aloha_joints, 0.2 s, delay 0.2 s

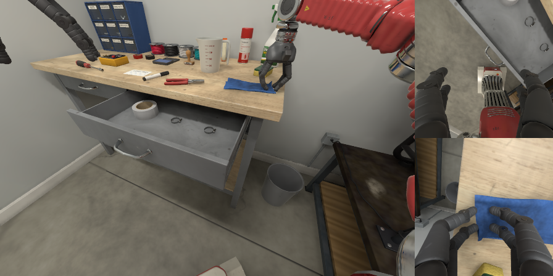R joints 140 51 -118 65 -71 98 130, 622 -469 915, 1 1 -100, 49 87 1, 21, tips 18 -19 146, 18 18 146, -18 18 146, -18 -19 146. L joints 156 18 -121 65 -43 101 -52, 582 146 1072, 0 0 -100, 0 -100 0, 126, tips 18 74 147, 18 -74 147, -18 -74 147, -18 74 147. Torso joints 203. Camera 186 -30 1130, 70 -27 -66, -36 -93 0
[2.720, 0.309, -2.111, 1.130, -0.749, 1.771, -0.900, 1.00, 0.018, 0.074, 0.147, 0.018, -0.074, 0.147, -0.018, -0.074, 0.147, -0.018, 0.074, 0.147, 2.441, 0.890, -2.057, 1.137, -1.235, 1.713, 2.269, 0.16, 0.018, -0.019, 0.146, 0.018, 0.018, 0.146, -0.018, 0.018, 0.146, -0.018, -0.019, 0.146, 0.203]

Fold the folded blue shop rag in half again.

[2.720, 0.307, -2.111, 1.126, -0.749, 1.772, -0.901, 1.00, 0.018, 0.074, 0.147, 0.018, -0.074, 0.147, -0.018, -0.074, 0.147, -0.018, 0.074, 0.147, 2.438, 0.893, -2.061, 1.147, -1.241, 1.709, 2.274, 0.13, 0.018, -0.016, 0.147, 0.018, 0.015, 0.147, -0.018, 0.015, 0.147, -0.018, -0.016, 0.147, 0.203]
